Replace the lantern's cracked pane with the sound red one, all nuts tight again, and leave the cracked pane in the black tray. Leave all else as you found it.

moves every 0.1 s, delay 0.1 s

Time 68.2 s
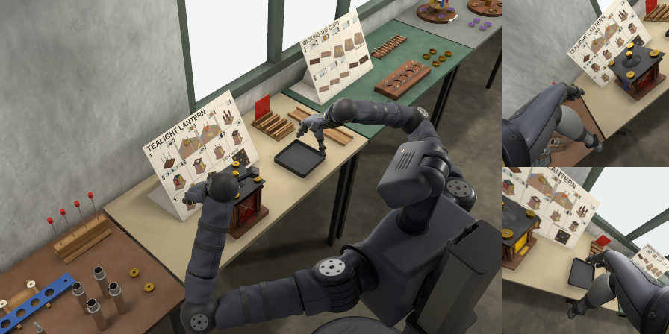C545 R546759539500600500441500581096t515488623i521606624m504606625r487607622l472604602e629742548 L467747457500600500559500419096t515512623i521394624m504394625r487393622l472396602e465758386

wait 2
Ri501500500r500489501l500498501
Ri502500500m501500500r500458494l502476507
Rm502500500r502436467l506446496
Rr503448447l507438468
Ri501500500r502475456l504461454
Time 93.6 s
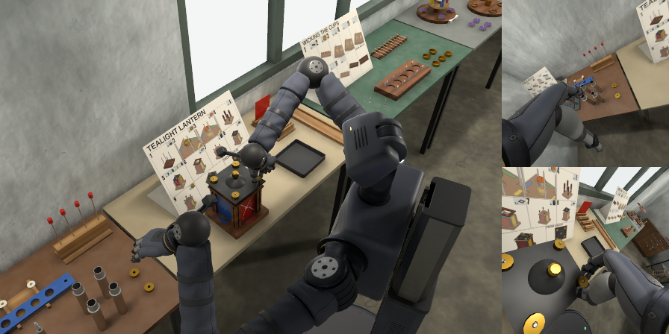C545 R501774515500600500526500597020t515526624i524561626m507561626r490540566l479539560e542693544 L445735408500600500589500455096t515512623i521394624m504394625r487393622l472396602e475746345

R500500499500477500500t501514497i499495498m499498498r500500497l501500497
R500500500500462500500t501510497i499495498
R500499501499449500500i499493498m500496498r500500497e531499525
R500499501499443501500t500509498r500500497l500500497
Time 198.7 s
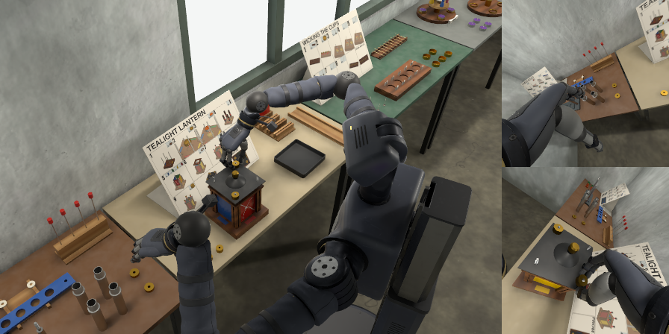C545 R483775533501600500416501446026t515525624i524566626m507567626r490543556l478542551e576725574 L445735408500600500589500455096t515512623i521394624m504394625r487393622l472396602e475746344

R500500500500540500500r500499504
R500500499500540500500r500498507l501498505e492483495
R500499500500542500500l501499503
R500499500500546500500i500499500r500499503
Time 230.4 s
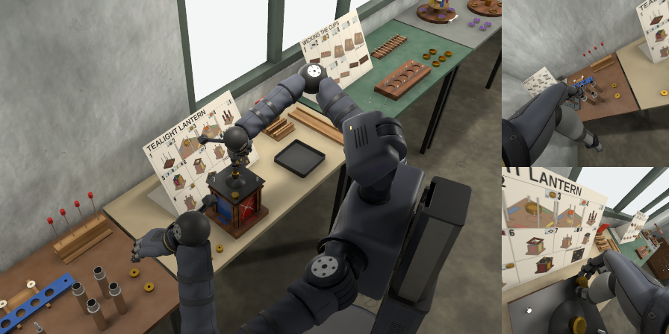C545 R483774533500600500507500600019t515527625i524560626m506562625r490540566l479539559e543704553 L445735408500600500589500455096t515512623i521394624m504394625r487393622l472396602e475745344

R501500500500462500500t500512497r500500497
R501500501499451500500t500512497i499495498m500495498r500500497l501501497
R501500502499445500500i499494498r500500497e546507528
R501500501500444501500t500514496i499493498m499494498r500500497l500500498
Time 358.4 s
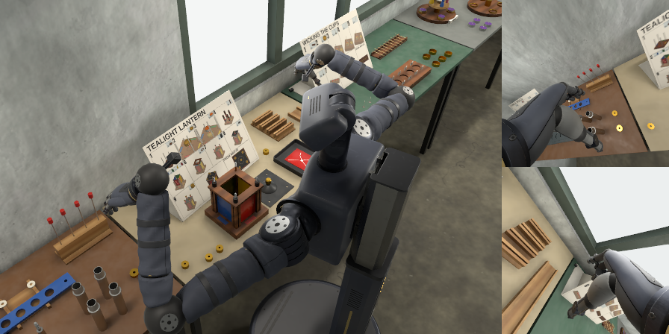C545 R553765642528591531425501566071t515488623i515605624m506544574r490540566l479539559e627745581 L421734444500600500586500450096t515512623i521394624m504394625r487393622l472396602e447745378

R496516521503500498500t500509501i500490501
R495523529504500498500t500513501i500489501
R494526534505499498500t500515501i500485501
R494527536505499498500t499513500i499486500
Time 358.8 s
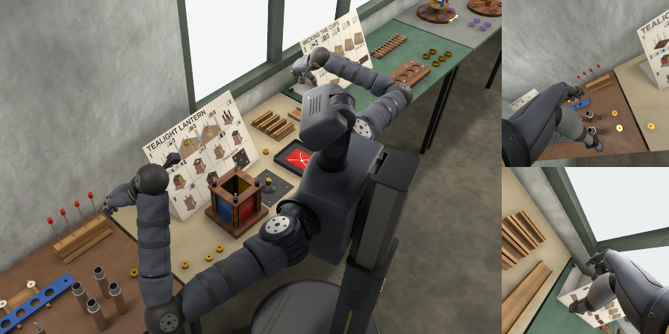C545 R551772652530589535425500566056t516498624i516595625m506544574r490540566l479539559e625743583 L421734444500600500586500450096t515512623i521394624m504394625r487393622l472396602e447745378

R494527536505500497500t499512500i499487500
R494528536505500497500t500514500i500488500
R494529536506499498500t500512500i500488500
R494529536506499498500t500510500i500488500
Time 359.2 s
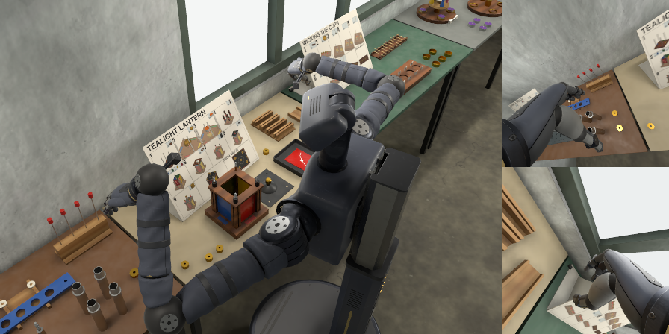C545 R549782666534585540424499565035t515512624i515580625m506544574r490540566l479539559e618739588 L421734444500600500586500450096t515512623i521394624m504394625r487393622l472396602e447745378

R494529535505499498500t500509500i500495500
R493529535505500498500t500507500i500495500
R493529535506500498500t500503500i500496500
R494531534506499497500i500498500
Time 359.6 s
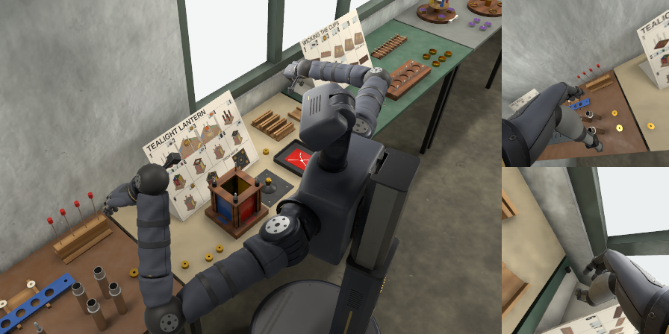C545 R546797684537580547424497565017t515525625i515570625m506543574r490540566l479539559e607735595 L421734444500600500586500450096t515512623i521394624m504394625r487393622l472396602e447745378

R495532532505499497500t501507498i501492498m500500499r500500499l500500499
R495529525505499498500t500501500i500499500m500500501r500501500l500499500
R496525518504500499500t501508498i501492498m500500499r500500499l500500499
R498515509t501512497i502488497m500500497r500500497l500500498
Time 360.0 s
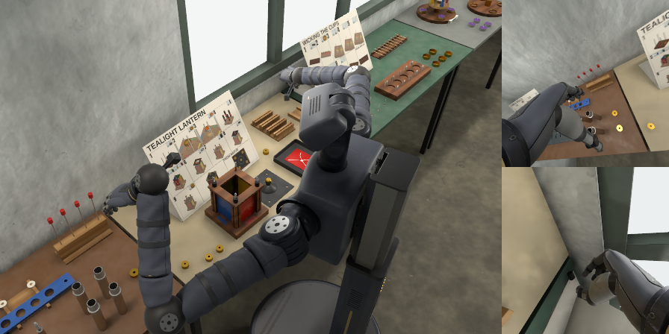C545 R544809696540575553423496564012t515528624i516566625m506543574r490540566l479539559e591737600 L420735444500600500586500450096t515512623i521394624m504394625r487393622l472396602e447745378

R499505503501500500500t499498501i499502501m500500501r500500501l500500501
R500499500t499494502m500500502r500500501
Rt499491502l500500502
R500500500t500495500i499505500
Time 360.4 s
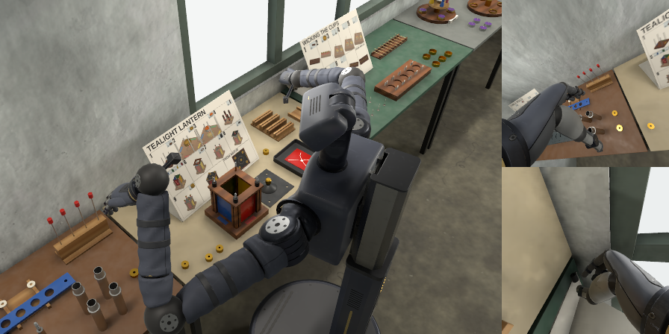C545 R544812698540574554423495564009t515530624i516564625m506543574r490540566l479539559e586739601 L421734444500600500586500450096t515512623i521394624m504394625r487393622l472396602e447745378

R499503503502504499500t500497500
R497506506504507497500
R497508505503506497500i500501500
R498507503502504498500
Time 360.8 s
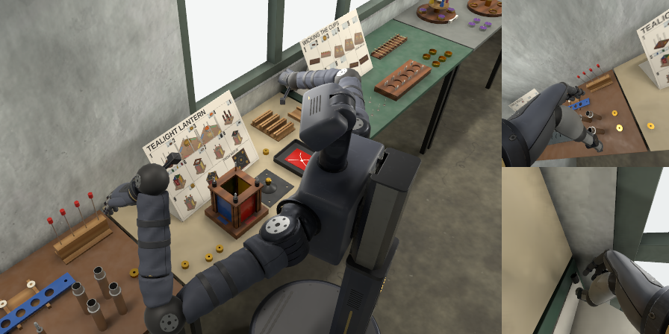C545 R543813699545571554427495568016t515525624i515569625m506543575r490540566l478539560e583740601 L421734444500600500586500450096t515512623i521394624m504394625r487393622l472396602e447745378

R500506502
R500506500
R501506500
R500506500
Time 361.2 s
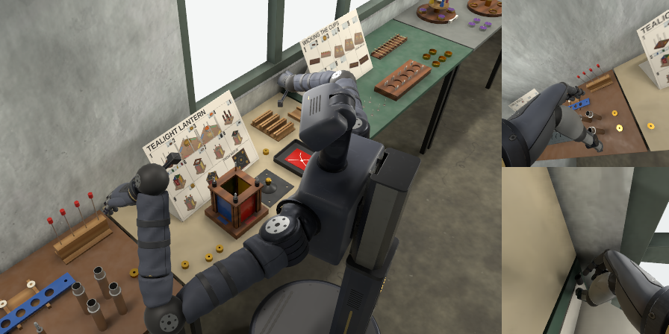C545 R543816700547570553429495570017t515524624i515569625m506543575r490540566l478539560e579742602 L421734444500600500586500450096t515512623i521394624m504394625r487393622l472396602e447745378

hold
hold
hold
R500500500t500506500i500495500
R499501500
